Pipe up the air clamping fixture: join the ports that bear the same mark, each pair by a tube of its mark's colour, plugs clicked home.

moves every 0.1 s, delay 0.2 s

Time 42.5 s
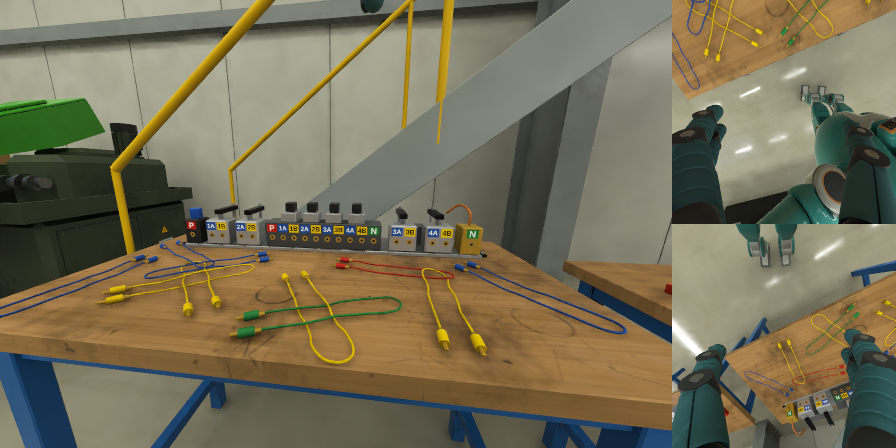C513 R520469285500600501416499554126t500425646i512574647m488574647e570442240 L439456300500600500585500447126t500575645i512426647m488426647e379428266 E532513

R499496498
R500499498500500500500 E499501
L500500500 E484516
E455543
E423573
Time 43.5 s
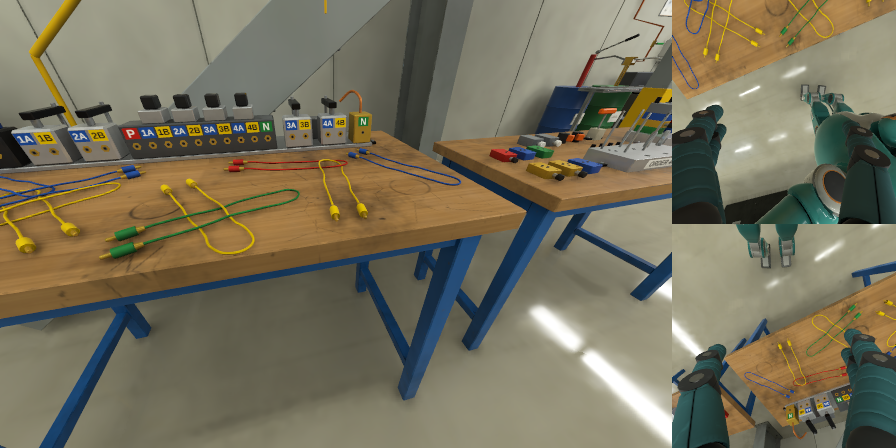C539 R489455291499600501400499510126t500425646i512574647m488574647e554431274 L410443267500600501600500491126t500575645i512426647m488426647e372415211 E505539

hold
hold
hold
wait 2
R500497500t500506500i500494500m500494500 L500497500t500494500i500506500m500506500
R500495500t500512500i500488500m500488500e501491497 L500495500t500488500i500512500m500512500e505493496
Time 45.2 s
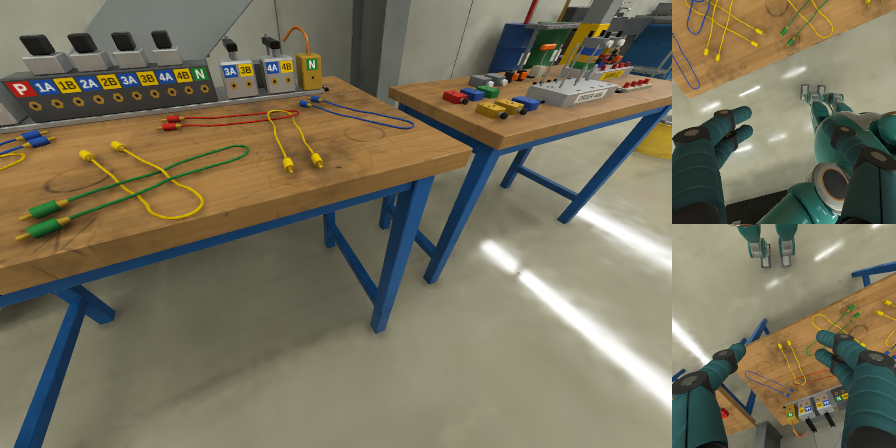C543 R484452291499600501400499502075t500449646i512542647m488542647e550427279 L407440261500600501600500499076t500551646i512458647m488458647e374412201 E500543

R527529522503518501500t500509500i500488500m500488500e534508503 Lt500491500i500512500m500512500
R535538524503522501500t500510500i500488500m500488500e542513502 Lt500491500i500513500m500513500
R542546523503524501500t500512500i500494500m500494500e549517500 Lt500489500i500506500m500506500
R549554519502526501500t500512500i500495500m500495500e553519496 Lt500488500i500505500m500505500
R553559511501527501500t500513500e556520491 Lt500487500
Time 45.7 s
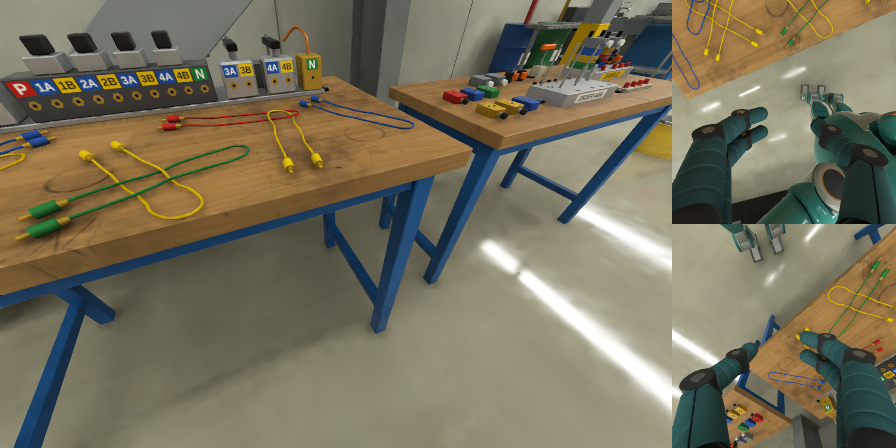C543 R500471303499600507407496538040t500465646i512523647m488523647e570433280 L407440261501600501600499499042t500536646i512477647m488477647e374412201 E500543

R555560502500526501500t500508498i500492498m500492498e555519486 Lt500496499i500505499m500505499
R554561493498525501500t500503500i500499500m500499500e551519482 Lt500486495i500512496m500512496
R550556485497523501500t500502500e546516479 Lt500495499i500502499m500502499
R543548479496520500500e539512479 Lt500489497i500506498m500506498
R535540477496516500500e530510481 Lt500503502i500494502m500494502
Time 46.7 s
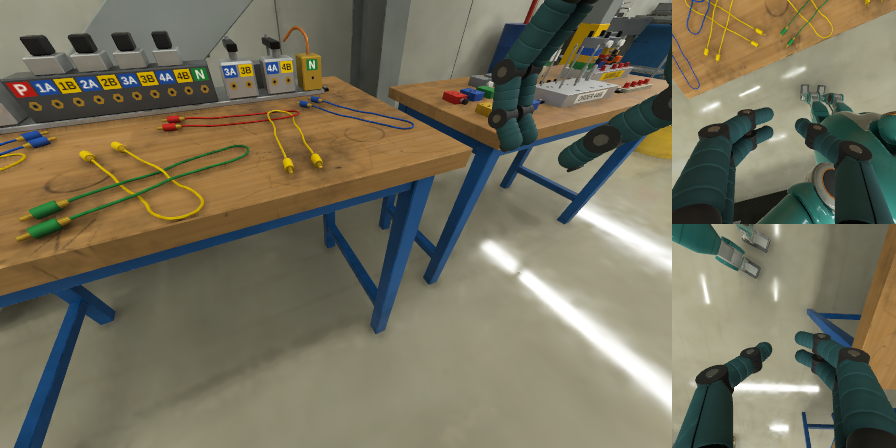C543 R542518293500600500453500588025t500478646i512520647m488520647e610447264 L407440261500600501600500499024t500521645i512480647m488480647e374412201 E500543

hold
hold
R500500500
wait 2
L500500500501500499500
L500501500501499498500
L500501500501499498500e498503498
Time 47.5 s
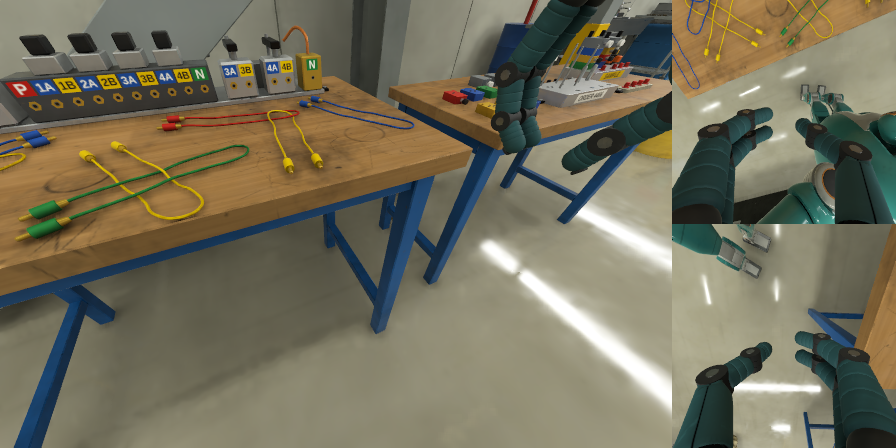C543 R542518293500600500453500588025t500478646i512520647m488520647e610447264 L407440261501600501600499499024t500521645i512480647m488480647e374412201 E500543

L500501501501499497500e498502497
L501501501502499497500e497504498
L501501501502499497500
L501502501501499496500e495507500
L501501502502499495500
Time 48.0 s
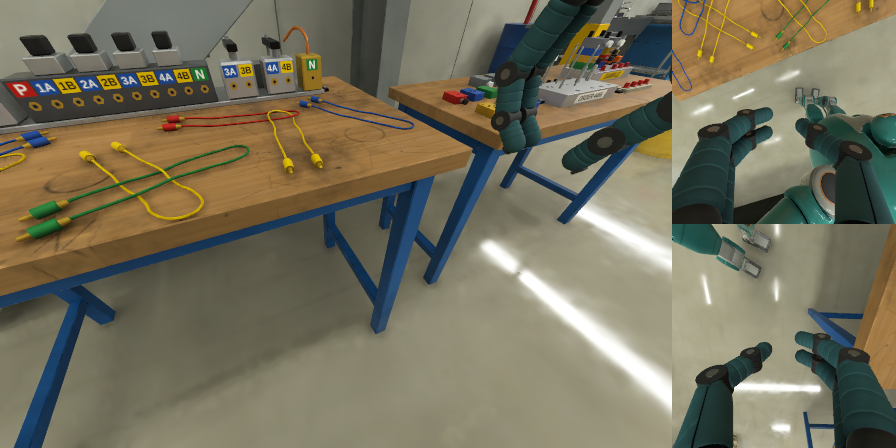C543 R542518293500600500453500588025t500478646i512520647m488520647e610447264 L407441262505600504600494501024t500521645i512480647m488480647e373414200 E500543

L502501502503499495500e495507498
L503502502502499495500
L504502502502499494500
L504502503502499494500e493510501
L505502504502499494500
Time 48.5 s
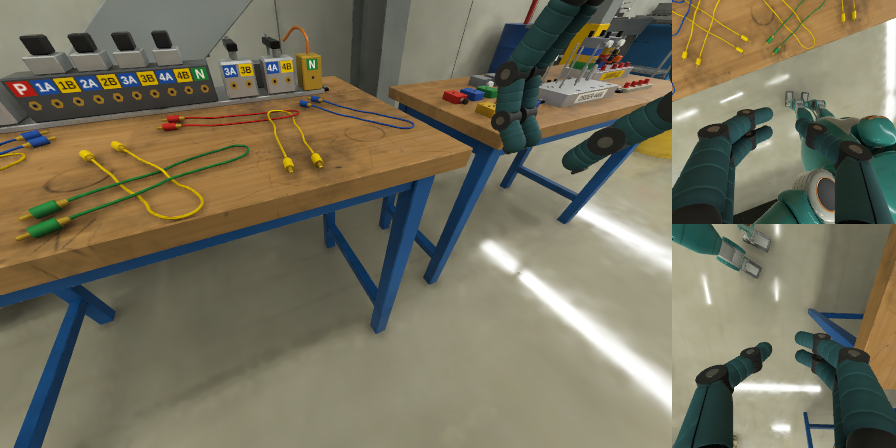C543 R542518293500600500453500588025t500478646i512520647m488520647e610447264 L409441263515599507599485503024t500521645i512480647m488480647e370418200 E500543

L507502504502500493500
L508502504502500493500e493511504
L509501505502500493500e493512506
L511500505502501493500e494511507
L513501505502501493500e495510508
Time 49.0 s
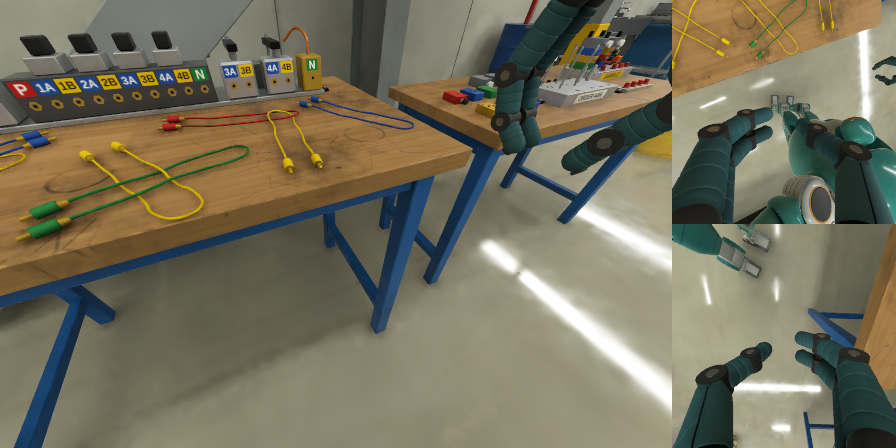C543 R542518293500600500453500588025t500478646i512520647m488520647e610447264 L413442265527596511596472503024t500521645i512480647m488480647e366424201 E500543

L515499505502501493500e495509509
L517499505501502493500e496508511
L518499505501502493500e497507512
L519499505501502493500
L521496504501503493500
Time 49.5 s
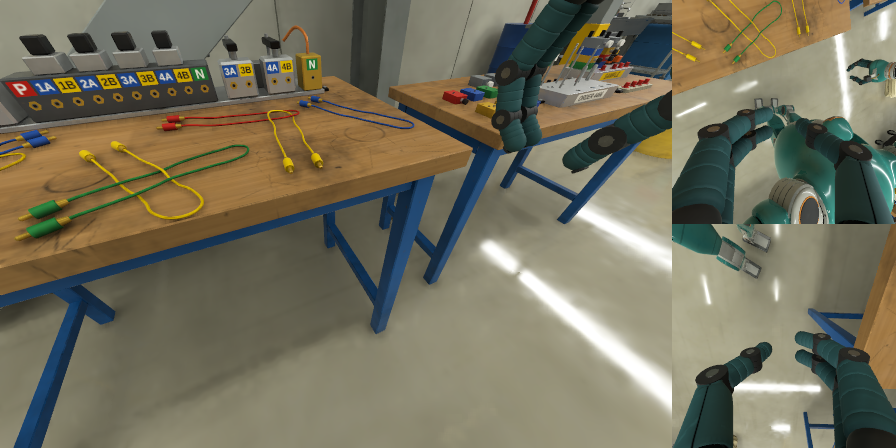C543 R542518293500600500453500588025t500478646i512520647m488520647e610447264 L421442268540591513592460499024t500521645i512480647m488480647e364428206 E500543

L523497503500504494500e500503517
L525496502500504495500e500501517
L527495501500504495500e502499517
L528496501499504496500e504496518
L528495499499504497500e505494517
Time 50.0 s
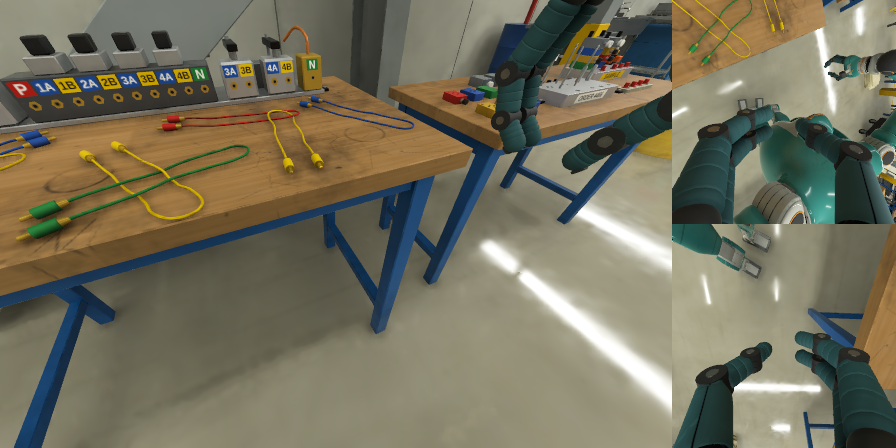C543 R542518293500600500453500588025t500478646i512520647m488520647e610447264 L435440269551585510586449493025t500521645i512480647m488480647e363431216 E500543

L529493496500504498500e506491514
L531496494498504498500e508490517
L542505492491507496500e513488526
L553523490475510492500e516494540
L552533489463510488500
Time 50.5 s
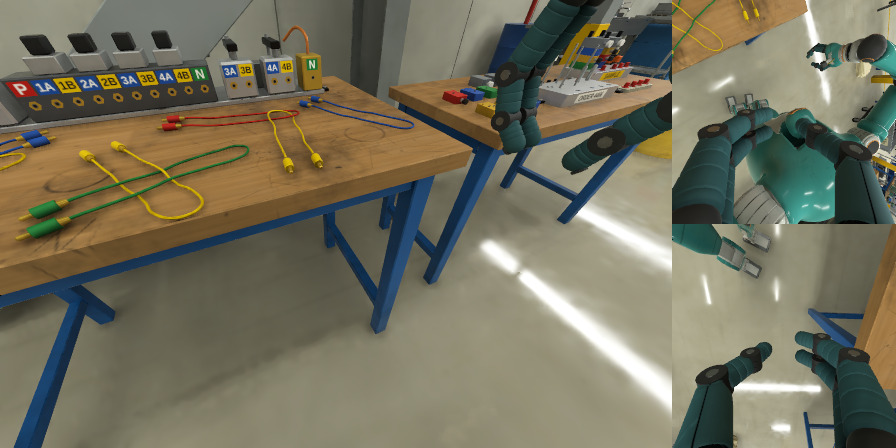C543 R542518293500600500453500588025t500478646i512520647m488520647e610447264 L451438267555583503583445488025t500521645i512480647m488480647e366427224 E500543

L543534491459507485500
L537529493459503485500
L534525495458501485500
L532523498458498486500
L530523502458496488500
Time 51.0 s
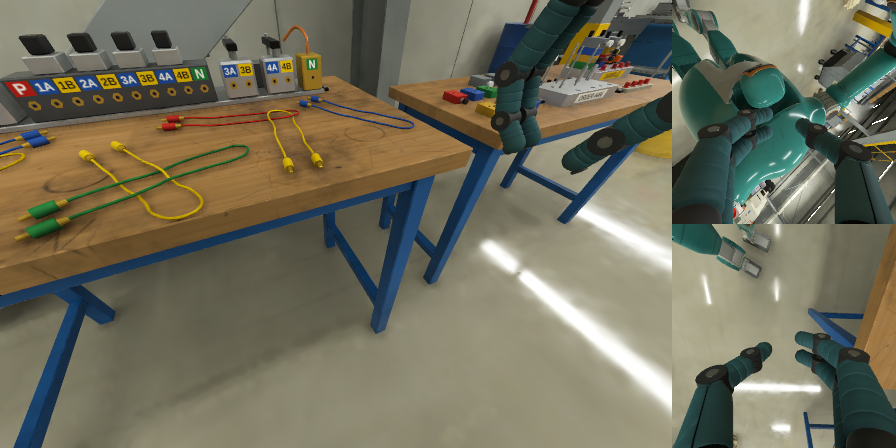C543 R542518293500600500453500588025t500478646i512520647m488520647e610447264 L476453260568550446569431523025t500522645i512480647m488480647e375432248 E500543

L529523504458495489500
L528525507457493491500
L527527510457491492500
L531531519457487495500
L537531534462481500500e514548504
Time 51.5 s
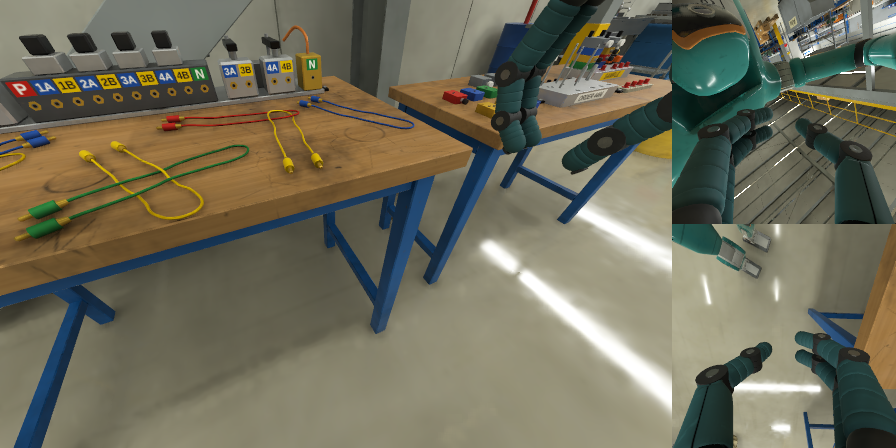C543 R542518293500600500453500588025t500478646i512520647m488520647e610447264 L493465262578483439551461576025t500522645i512480647m488480647e381459263 E500543

L537525547475476507500e511523505
L531518554487475514500e507501505
L522512555494476517500e504489506
L515509554498478519500e503484506
L509511552498479520500e502484506
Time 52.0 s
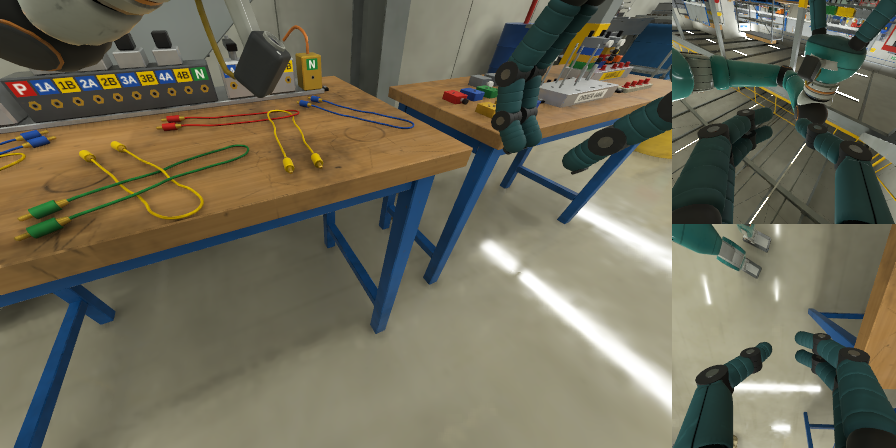C543 R542518293500600500453500588025t500478646i512520647m488520647e610447264 L512478285595471487516508598025t500522645i512480647m488480647e388479267 E500543

L504509548498480519500e502483506
L499511543498482520500
L495512538497484520500
L491512533496486519500
L488513528495487519500e503485503
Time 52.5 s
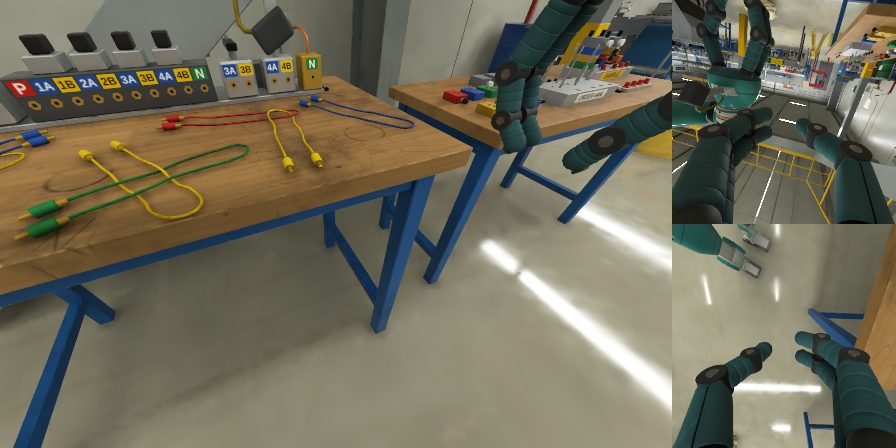C543 R542518293500600500453500588025t500478646i512520647m488520647e610447264 L515485312597507523476511596025t500522645i512480647m488480647e390470270 E500543

L486513523495488519500e503489503
L485513517494490519500e504488503
L483511514494491519500e504487503
L482509509494493518500e504487502
L481510505493494517500e504488503
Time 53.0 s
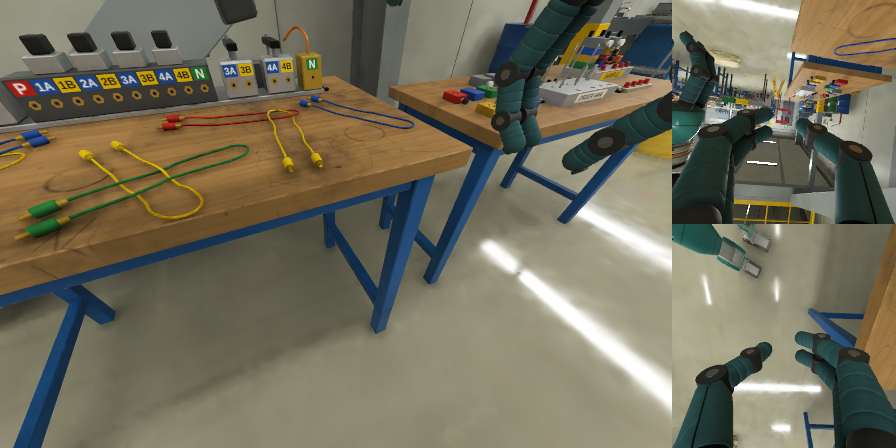C543 R542518293500600500453500588025t500478646i512520647m488520647e610447264 L508493326581542541452507588025t500522645i512480647m488480647e392462272 E500543

L482509501493495517500e504488503
L483510496493496517500e506489503
L486510490492498516500e507489504
L488513485491500516500e508490505
L490516482490501516500
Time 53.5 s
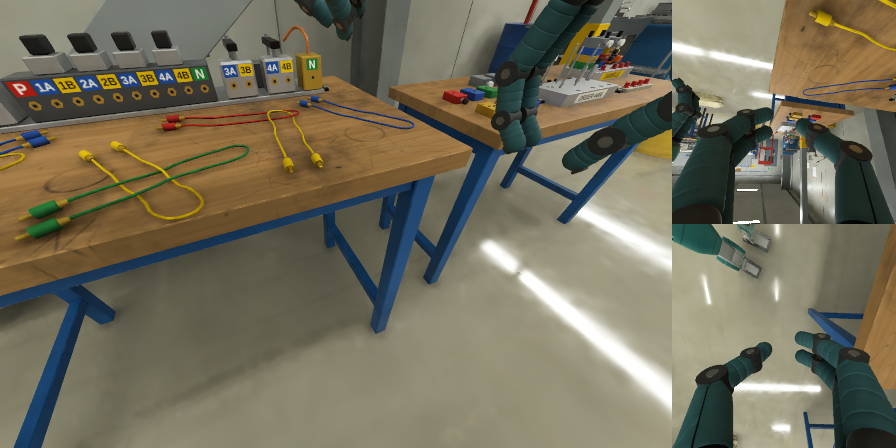C543 R542518293500600500453500588025t500478646i512520647m488520647e610447264 L497500325557572539443500582025t500522645i512480647m488480647e394455274 E500543

L491515479490502516500
L492517475490503516500
L493516473490504515500
L493515473490504515500
L492514474491505514500
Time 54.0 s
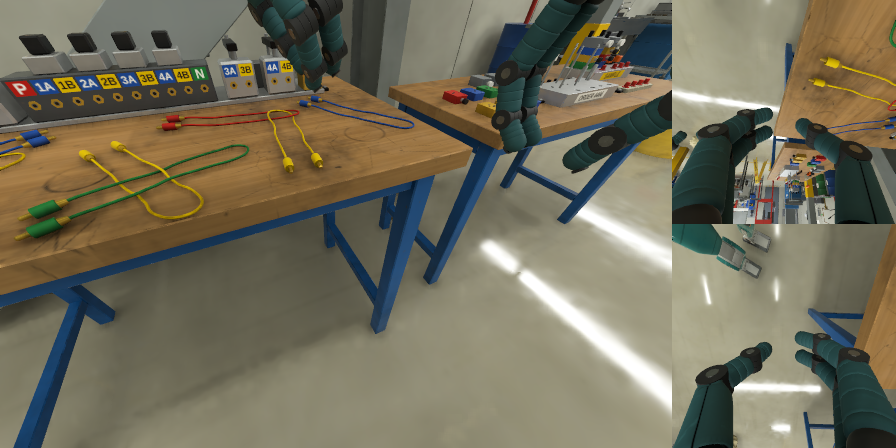C543 R542518293500600500453500588025t500478646i512520647m488520647e610447264 L492508314536590524446499584025t500522645i512480647m488480647e399451276 E500543

L492512476492505513500e513493505
L492510478492504512500e513492505
L492508481493503511500
L493507484494503509500
L493504487496503508500
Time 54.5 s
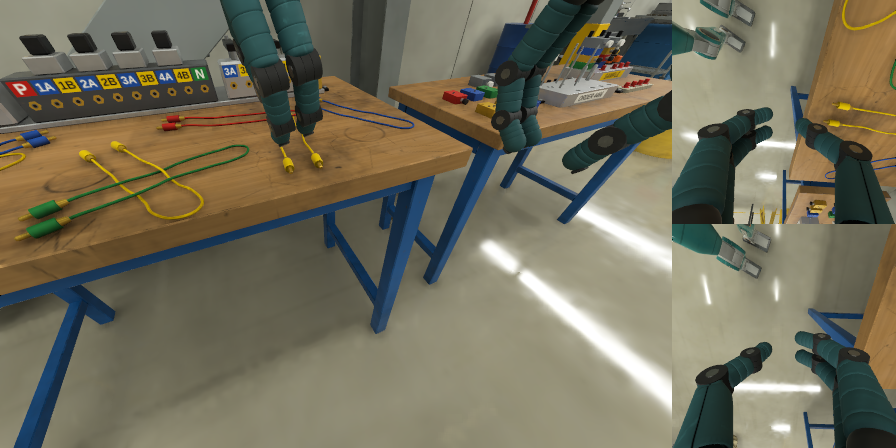C543 R542518293500600500453500588025t500478646i512520647m488520647e610447264 L487515301513599507453500588025t500522645i512480647m488480647e406447279 E500543

L495503489497503507500
L496502492497502505500
L497501495498501503500
L499501498
hold
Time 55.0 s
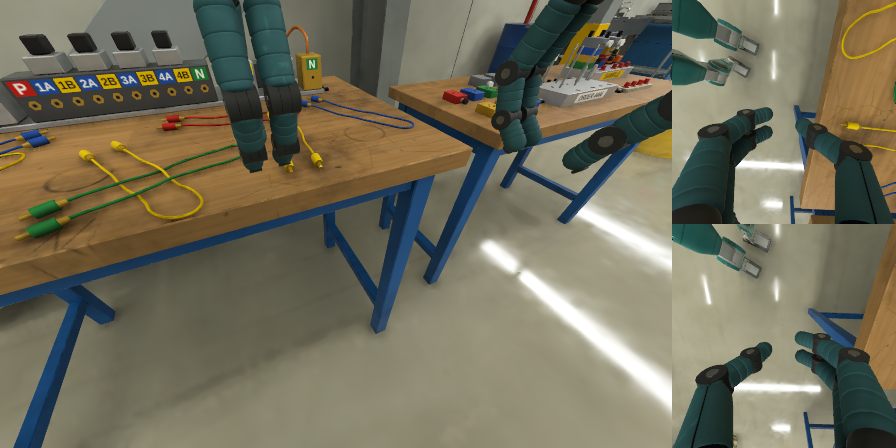C543 R542518293500600500453500588025t500478646i512520647m488520647e610447264 L483517294501600500457500590025t500522645i512480647m488480647e410447281 E500543

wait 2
B501501501
B504503503
B508507506
B513512509
B517516512
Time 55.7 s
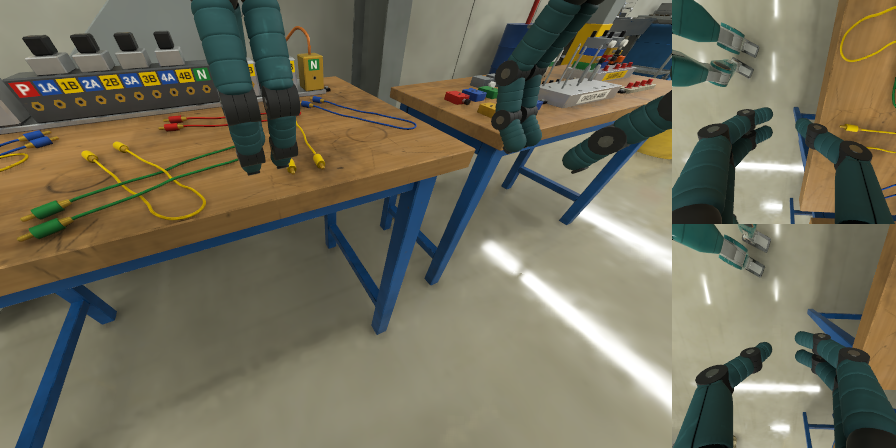C543 R542518293500600500453500588025t500478646i512520647m488520647e610447264 L483518294500600500458500591025t500522645i512480647m488480647e411447281 E500543

B521520515
B525523518
B529526521
B532529523
B534532525
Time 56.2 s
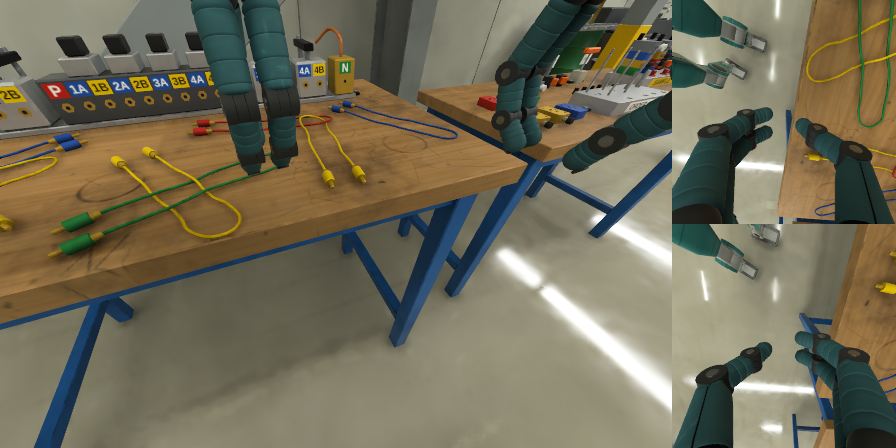C543 R542518293500600500453500588025t500478646i512520647m488520647e612447262 L483518294500600500458500591025t500522645i512480647m488480647e412447280 E500543

B536534527
B538536528
B540537529
B541538530
B542539530
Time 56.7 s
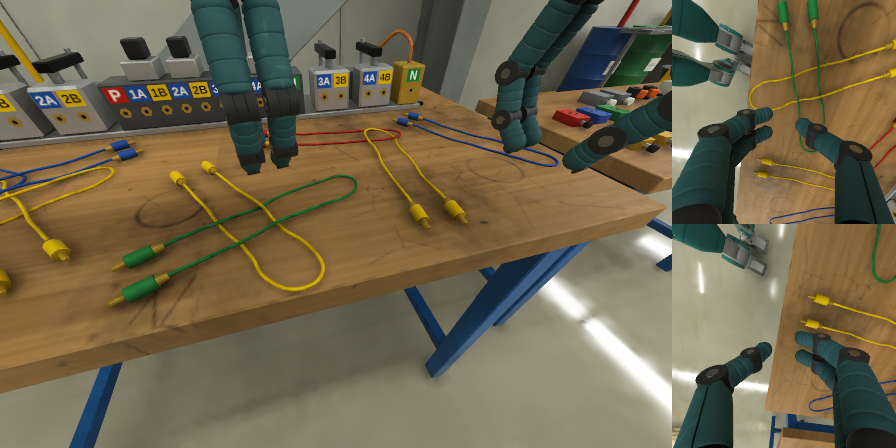C543 R542518293500600500453500588025t500478646i512520647m488520647e612447261 L483518294500600500458500591025t500522645i512480647m488480647e413447280 E500543

B541539530
B540538530
B540537529
B539536528
L500500500 B536534527
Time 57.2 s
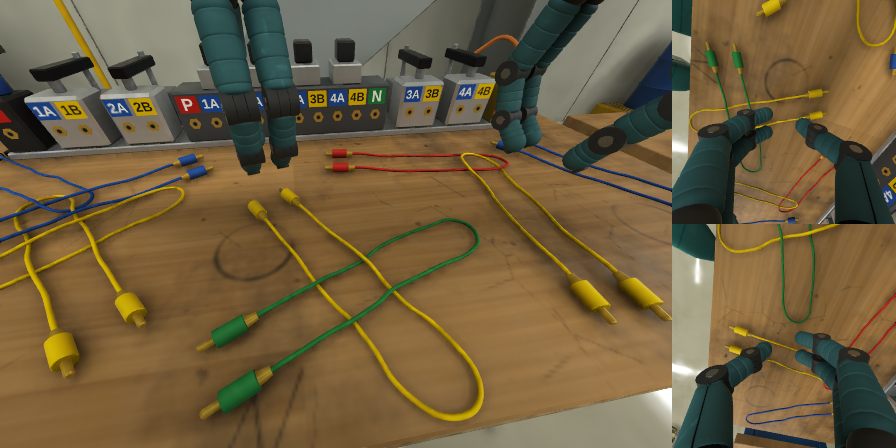C543 R542518293500600500453500588025t500478646i512520647m488520647e613447261 L483518294500600500458500591025t500522645i512480647m488480647e413447280 E500543

B534532525
B531529523
B528526520
B525523518
B521519515
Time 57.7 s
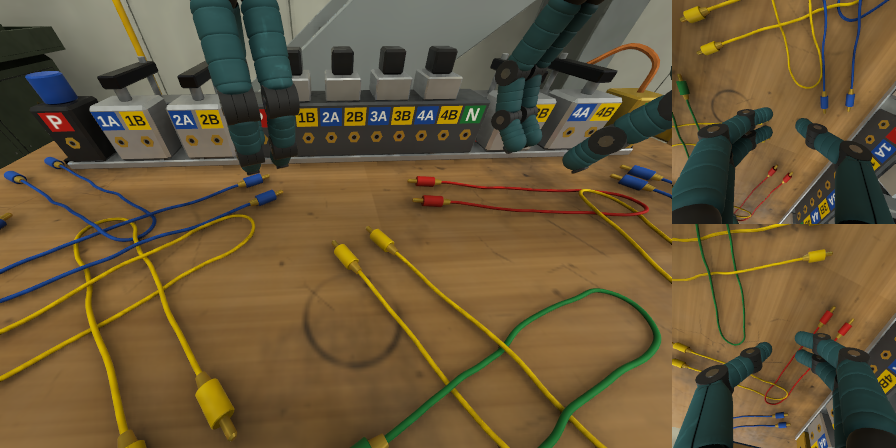C543 R542518293500600500453500588025t500478646i512520647m488520647e612447262 L483518294500600500458500591025t500522645i512480647m488480647e413447280 E500543

B517515512
B513511509
B508507506
hold
hold
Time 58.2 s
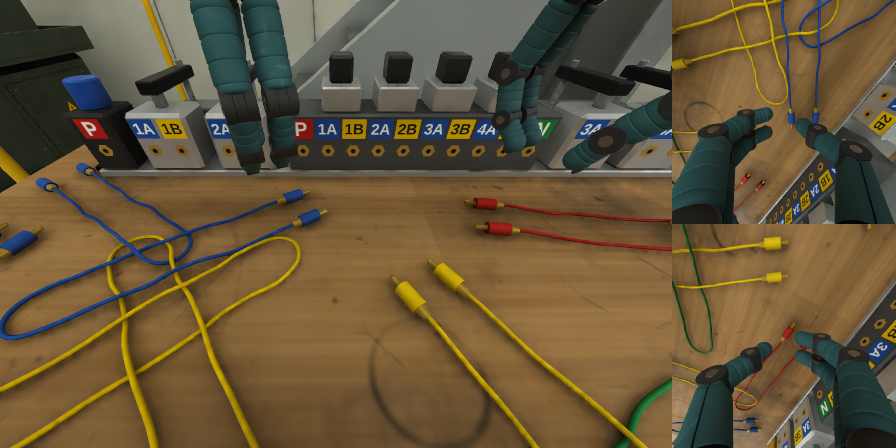C544 R542518293500600500453500588025t500478646i512520647m488520647e610447264 L483518294500600500458500591025t500522645i512480647m488480647e410447281 E500543

hold
hold
hold
R497500501500499500500 L500507513500497500500
R496500501500498500500 L500515525500494500500
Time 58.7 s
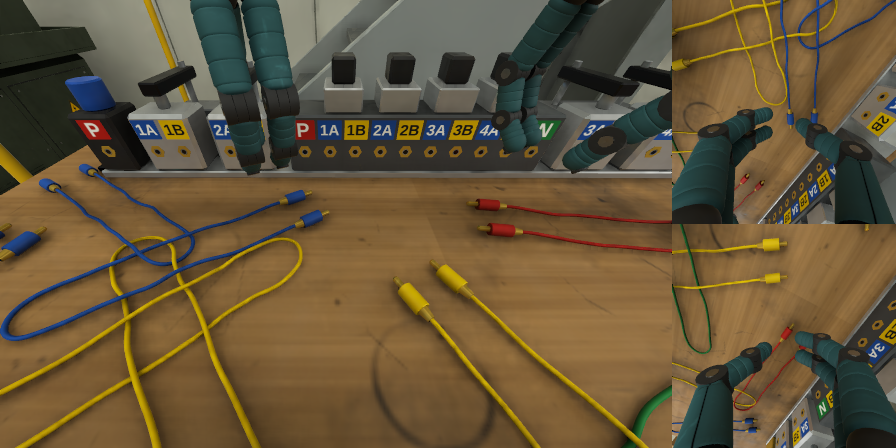C543 R542518293500600500453500588025t500478646i512520647m488520647e610447264 L483518294500600500458500591025t500522645i512480647m488480647e410447281 E500543

R494500502500497500500 L501529533500493500500
R492500503500496500500 L501538536500494500500
R493500502500497500500 L500535527500497500500
R496500501500498500500 L500525516
R498499500 L500512507
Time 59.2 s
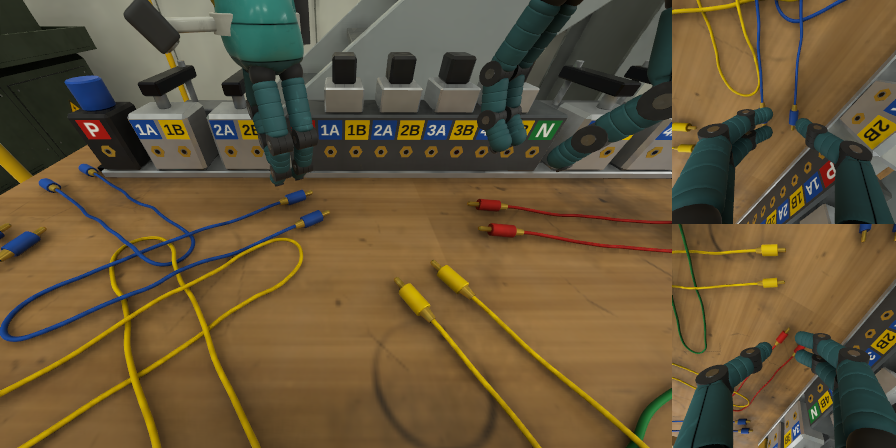C543 R539518294500600499448500586025t500478646i512520647m488520647e608448266 L484531309500600499449501586025t500522645i512480647m488480647e414455283 E500543

R499500500 L500504502
hold
hold
L500503500
L501506500
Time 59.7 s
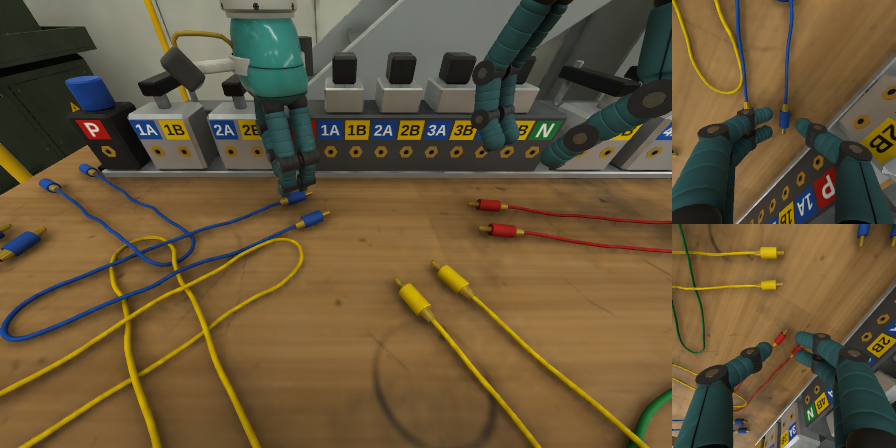C543 R538518294500600500447500585025t500478646i512520647m488520647e607448267 L484536312500600500449500586025t500522645i512480647m488480647e416459284 E500543

L501509500
L501510500e502502501
L501509500
L500506500
L500504500
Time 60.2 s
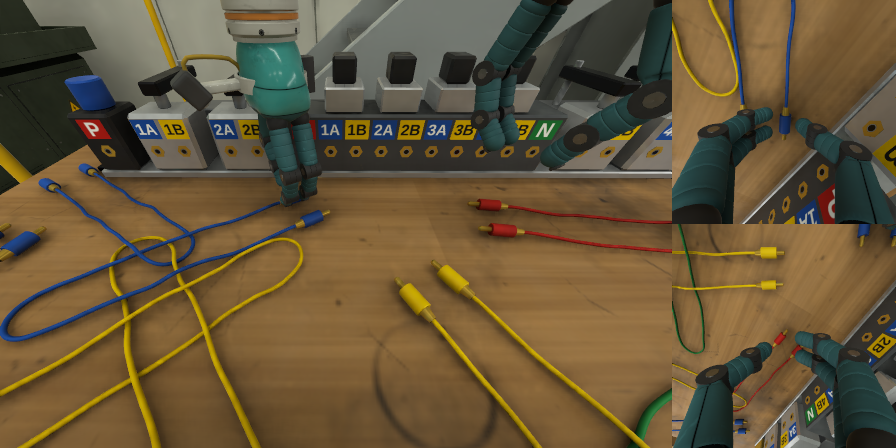C543 R538518294500600499447500585025t500478646i512520647m488520647e607448267 L484540312500600500449500586025t500522645i512480647m488480647e417461284 E500543

hold
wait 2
L500501500
L500503500
L500505500
L500506500
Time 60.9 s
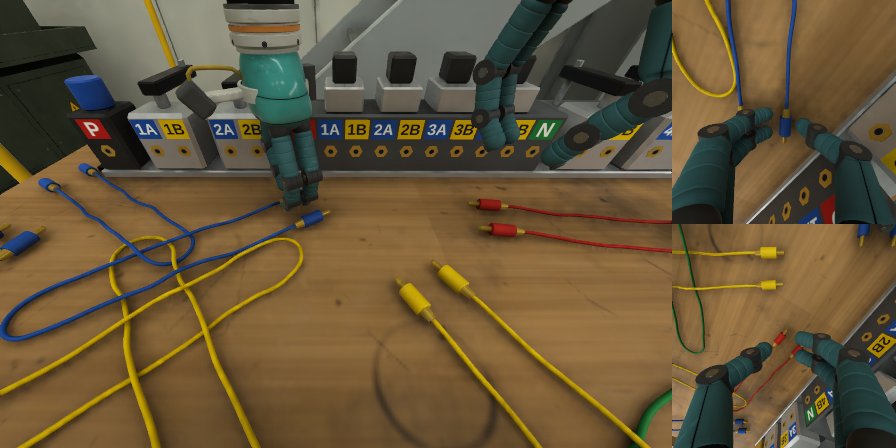C543 R538518294500600500447500585025t500478646i512520647m488520647e607448267 L484542312500600500449500586025t500522645i512480647m488480647e418462284 E500543

L500506500
L500505500
L500500500
hold
hold
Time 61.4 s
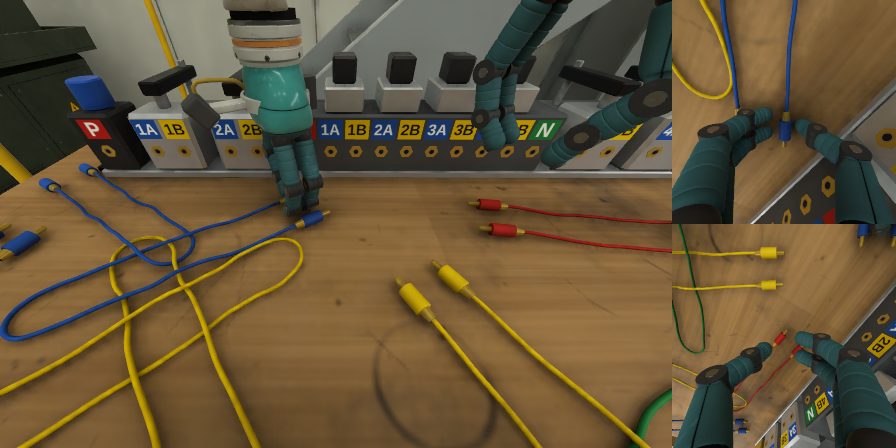C543 R538518294500600500447500585025t500478646i512520647m488520647e607448267 L484544312500600500449500586025t500521645i512480647m488480646e418463284 E500543

hold
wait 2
L500502500t500496500i500504500m500504500
L500504500t500495500i500505500m500505500
Li500505500m500505500
Lt500495500i500505500m500505500
